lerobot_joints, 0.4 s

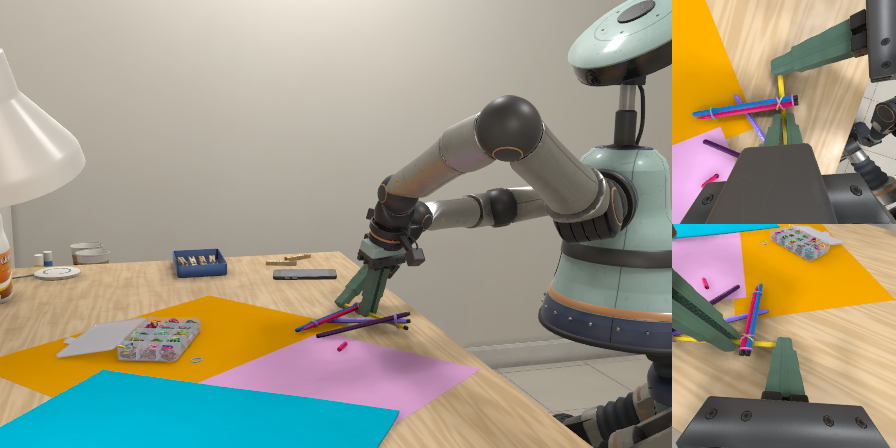R joints 76 -13 -83 66 -119 43 15, 471 294 20, 30 73 -62, 92 -38 0, 0. L joints -14 121 3 124 105 -45 14, 400 326 24, 30 -13 -94, -38 -92 1, 6. Torso joints 130. Camera -229 1531 417, 49 -85 -17, -87 -50 0
{"right_j1.pos": 75.8, "right_j2.pos": -13.1, "right_j3.pos": -83.1, "right_j4.pos": 66.2, "right_j5.pos": -118.8, "right_j6.pos": 42.7, "right_j7.pos": 15.3, "right_grip.pos": 0, "left_j1.pos": -13.8, "left_j2.pos": 121.0, "left_j3.pos": 2.7, "left_j4.pos": 124.0, "left_j5.pos": 104.9, "left_j6.pos": -44.7, "left_j7.pos": 14.5, "left_grip.pos": 8, "t1.pos": 130.0}

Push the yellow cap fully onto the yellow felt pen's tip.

{"right_j1.pos": 75.7, "right_j2.pos": -13.1, "right_j3.pos": -82.5, "right_j4.pos": 64.2, "right_j5.pos": -115.5, "right_j6.pos": 42.0, "right_j7.pos": 11.2, "right_grip.pos": 0, "left_j1.pos": -13.9, "left_j2.pos": 120.9, "left_j3.pos": 2.9, "left_j4.pos": 123.9, "left_j5.pos": 104.5, "left_j6.pos": -43.9, "left_j7.pos": 14.7, "left_grip.pos": 0, "t1.pos": 130.0}
